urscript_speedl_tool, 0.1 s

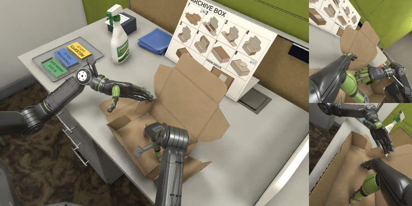R 2 766 455, 0 100 2, -43 -2 90, 96, tips 15 -11 123, 21 104 125, 5 105 124, -12 107 122, -28 105 102. L -73 667 560, 44 13 -89, -89 -8 -45, 96, tips 15 32 110, 21 -125 111, 4 -125 112, -11 -129 105, -29 -120 89. Base. Camera 781, 1 76 65, 100 -1 0

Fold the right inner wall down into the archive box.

speedl(in_tool([0.000, 0.000, 0.000, 0.00, 0.00, 0.00]), a=5) # right
rq_move(0) # right
set_thumb([0.000, 0.000, 0.000]) # right
set_index([0.000, 0.000, 0.000]) # right
set_middle([0.000, 0.000, 0.000]) # right
set_ring([0.000, 0.000, 0.000]) # right
set_little([0.000, 0.000, 0.000]) # right
speedl(in_tool([-0.012, 0.067, 0.014, -0.09, 0.01, 0.11]), a=5) # left
rq_move(0) # left
set_thumb([0.000, 0.000, 0.000]) # left
set_index([0.000, 0.000, 0.000]) # left
set_middle([0.000, 0.000, 0.000]) # left
set_ring([0.000, 0.000, 0.000]) # left
set_little([0.000, 0.000, 0.000]) # left
set_base([0.000, 0.000, 0.00])
